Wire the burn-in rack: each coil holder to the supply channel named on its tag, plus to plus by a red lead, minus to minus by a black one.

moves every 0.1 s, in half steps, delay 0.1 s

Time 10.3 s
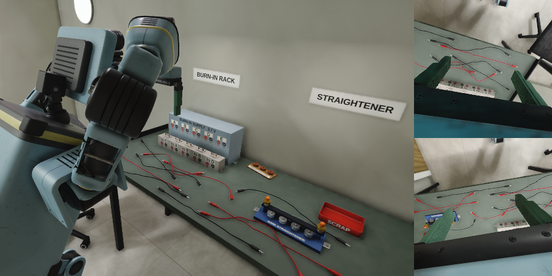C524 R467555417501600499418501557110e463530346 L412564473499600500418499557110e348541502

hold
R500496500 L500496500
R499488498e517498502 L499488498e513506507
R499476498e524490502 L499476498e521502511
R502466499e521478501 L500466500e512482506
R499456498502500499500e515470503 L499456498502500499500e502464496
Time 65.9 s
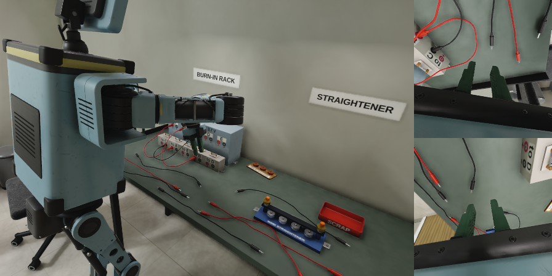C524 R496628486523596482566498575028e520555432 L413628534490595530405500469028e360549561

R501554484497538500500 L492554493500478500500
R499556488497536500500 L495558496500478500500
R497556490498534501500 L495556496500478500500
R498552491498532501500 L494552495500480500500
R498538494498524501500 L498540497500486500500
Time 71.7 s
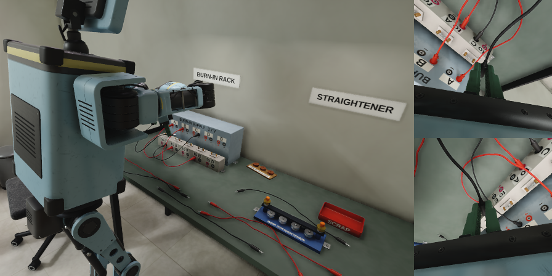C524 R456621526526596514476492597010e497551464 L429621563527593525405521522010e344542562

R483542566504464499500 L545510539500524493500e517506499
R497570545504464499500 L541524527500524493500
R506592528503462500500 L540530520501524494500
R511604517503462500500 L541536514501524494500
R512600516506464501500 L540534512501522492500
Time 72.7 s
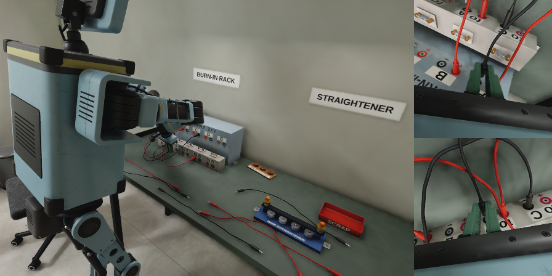C524 R455656543511594531423488563010e487571468 L450632575545589510425532558010e355552562

L503502500500502500500
hold
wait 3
L497500500
L497502500
hold
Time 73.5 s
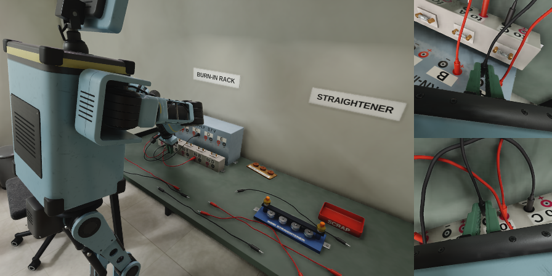C524 R455657544511594532422488561010e487572468 L451633575545589509426532559010e356553562

hold
hold
R504500505498498501500 L505500506
R509500508 L510502513
R508500511 L513502513
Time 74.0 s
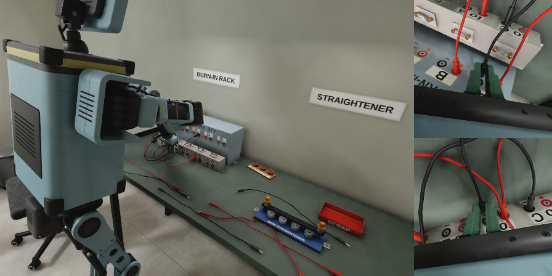C524 R456657544510594531421488561010e487572468 L451633576545589509426532559010e356553561

R510500513 L511500512
R511500514 L511500514
R513500517 L512500516
R519500525503500498500 L521502527504498499500
R524500532505498496500 L528504537506498495500
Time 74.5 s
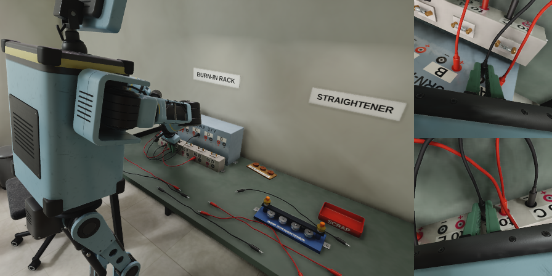C524 R458657547510595531422489561010e485572469 L454633579545589509426532559010e359554561

R524500532506498495500 L524504532505500496500
R528500537 L528504537
R525500536508500497500 L527504535
L523504530505498494500
R517500525506500498500 L517504522504498495500
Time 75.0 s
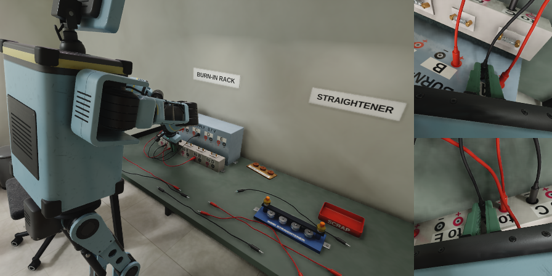C524 R459657549511595531421490561010e483573470 L455633581544589509426531559010e362556560

R511500517504500499500 L511504514
R503500508503500500500 L504504505500498497500
R498498501 L499504498
R497498500501500502500 L498504497500500500500
R498498501501500502500
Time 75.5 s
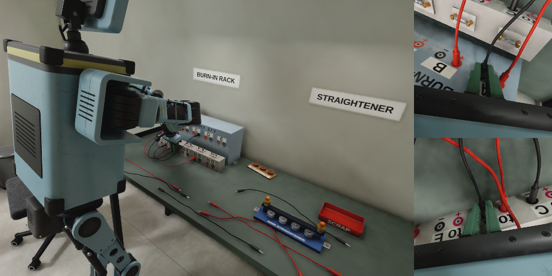C524 R459657549511595531421489561010e484572469 L455633581545589510425532559010e361555561

hold
hold
R497500500500500500518 L498504497500500500518
hold
hold
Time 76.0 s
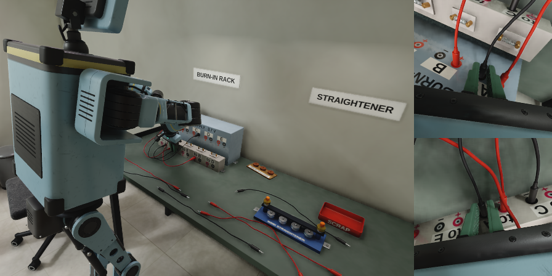C524 R459657549510595531421489561023e484572469 L455634580545589510425531559022e360555561

R503498500
R503492498 L497492500e500488500
R500482493 L492482499
R494462489500502500500 L482470499498496501500
R492444483500506500500 L470464497498490501500
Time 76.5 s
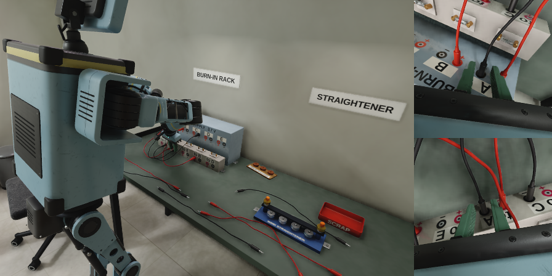C524 R459654548510595531421489561028e485571469 L454631580545589510425531558028e359553561

R492424483500512503500 L465460497498482501500
R489412483498518504500 L459468499497474502500
R494412479497522502500 L458476497495468504500
R500418477497524502500 L462482496495466506500
R517432469498524504500 L477484490495464506500
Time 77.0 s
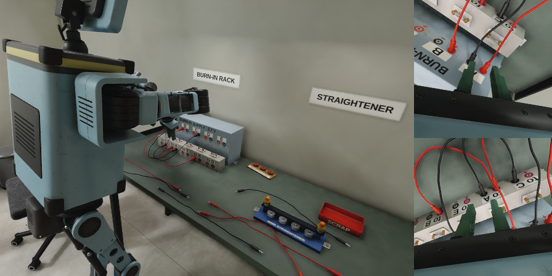C524 R457632543513595528432488572028e492559467 L443622579540590517413531539028e350545562

R537450456498524504500 L494488479495462504500
R557466446498526504500 L510492470495464504500
R566476442498526504500 L519492465495464506500
R574482439497524502500 L524494462495462506500e554484492
R575486437497524502500e551480438 L525494461495462504500
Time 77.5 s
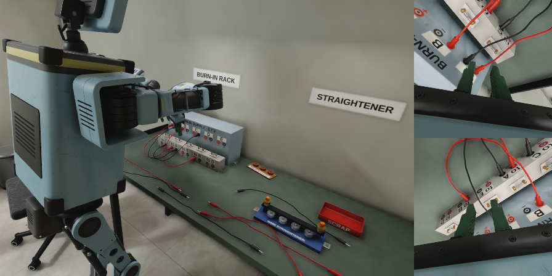C524 R470621529516596523452487587028e504550457 L444619572527593525404527505028e355542561

R573488437498526504500 L524496462495464504500
R573492437498526504500 L524496462495464504500
R574498436495524504500 L524502459495462506500
R573500437497524502500 L524502459496462505500
R573500437498526504500 L524502459495464504500
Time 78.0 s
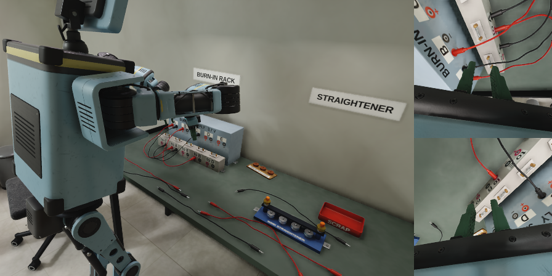C524 R491619511517597517474488596028e517547439 L451619561513595529407522469028e370540558

R576502435498526504500 L522504460495464504500
R574502436497524502500 L522502460495464504500
R574504436497524502500e518494431 L526502458494462505500
R573502437498526504500 L524502459495462506500
R574502436498526504500 L524504459496464505500
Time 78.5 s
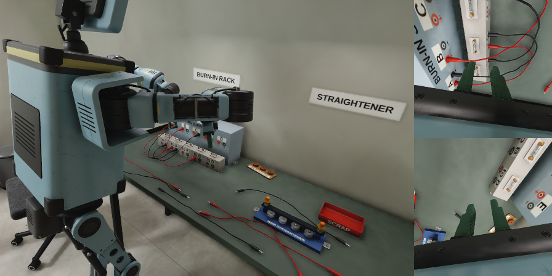C524 R511619494517598511499489599028e524547418 L457619550499596527423516438028e384542552

R574502436497526502500 L524502459495464504500
R573502434497526502500 L524502456495464504500
R570502437498524504500 L524502459496464505500
R568502441498522504500 L522502460496466505500
R556502452497518502500 L519500468497472502500
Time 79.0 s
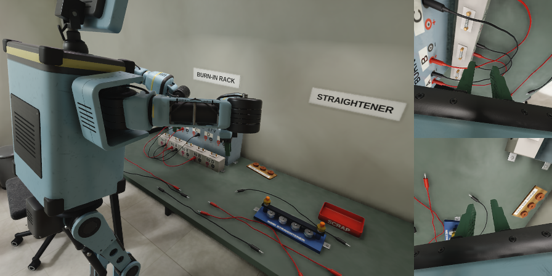C524 R532620476516599505523492597028e526548400 L464620539486597521449511415028e398545543

R539500465498514501500 L513500477498480501500
R523500480500508500500e499494486 L506502488498490501500
R510500493500504500500 L502500496498496501500
hold
hold
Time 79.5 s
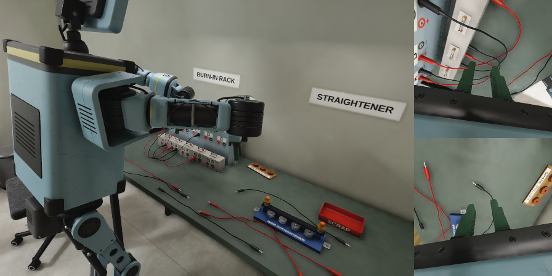C524 R539620469515599503532493594028e526548393 L466620534482597517461509408028e403547538

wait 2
B500497500
B500494500
B500491500
B501487500
B501484500
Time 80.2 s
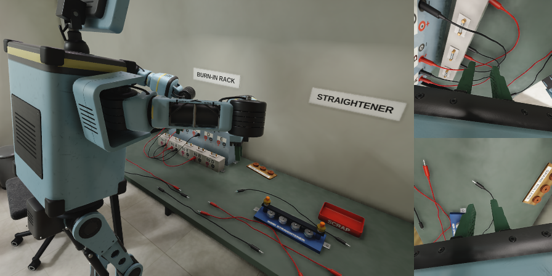C524 R541620468515599503532493594028e528548392 L468620533482597517461509409028e405547537

B501482500
B501479499
B501477499
B501474500
B502472500
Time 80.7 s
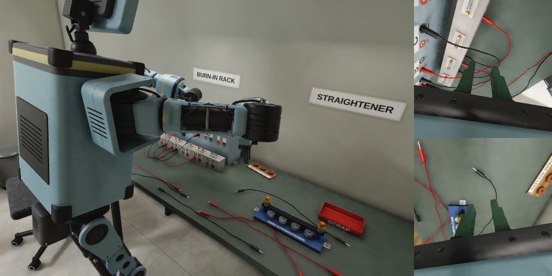C524 R550620462515599503532493594028e536548386 L477620527482597517460509409028e413547531

B502470500
B501468500
B501466500
B502464499
B502464499
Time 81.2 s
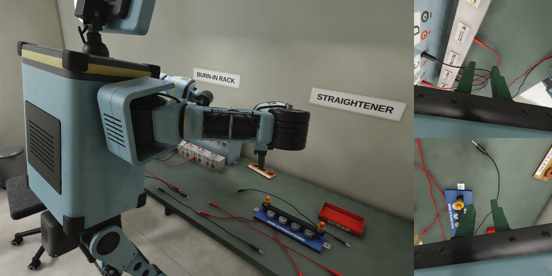C524 R564620452515599502532493594028e550548376 L491620517482597517460509409028e427547520

B502463499
R500500500 L500502500 B502462500
B502461500
B502461500
B502462499
